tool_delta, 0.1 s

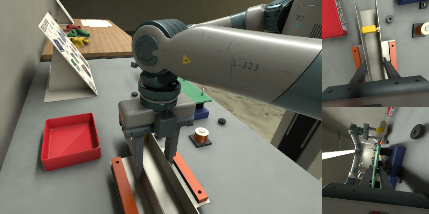R 49 298 691, 39 0 -92, 0 100 0, 25. L 7 323 280, 0 100 0, 92 0 40, 56. Base. Camera 1175, 4 51 86, 100 -7 0

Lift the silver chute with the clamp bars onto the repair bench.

R500500500500500500500 L500500523500500500484 B500500500
